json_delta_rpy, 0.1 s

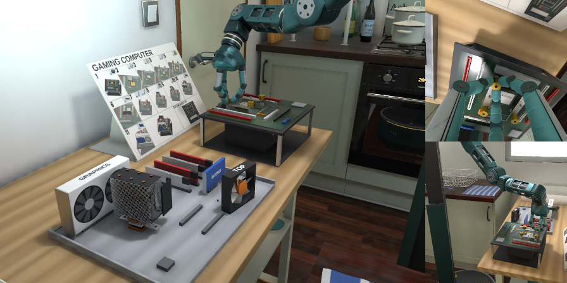R 435 -348 140, -1 0 -100, -67 -75 0, 12, tips 0 -14 152, 12 7 152, -12 7 152. Base. Camera 487 759 488, 0 -91 -41, -100 0 0

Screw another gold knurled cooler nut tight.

{"arm": {"position": {"x": 0.2, "y": 0.3, "z": -0.1}, "rotation": {"roll": 0.0, "pitch": 0.2, "yaw": -11.6}, "grip": 0.00}}
